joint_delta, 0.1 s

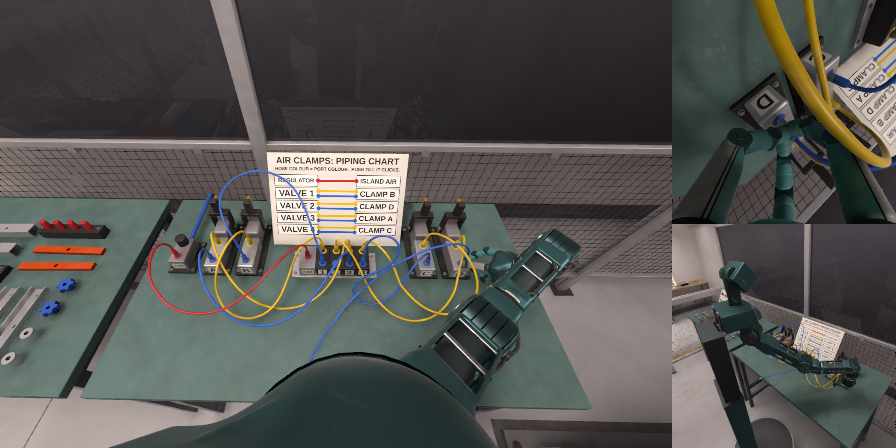R joints 39 49 47 5 -97 -84, 578 -263 81, 49 52 -70, 50 50 71, 0, tips 0 0 147, 10 6 150, -10 6 151. Torso joints 710. Base. Head 13 51. Camera 104 17 750, 61 14 -78, 22 -97 0

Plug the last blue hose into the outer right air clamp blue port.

R482501516468483512521t500481505i508505502m492505502 B500500500 E500500
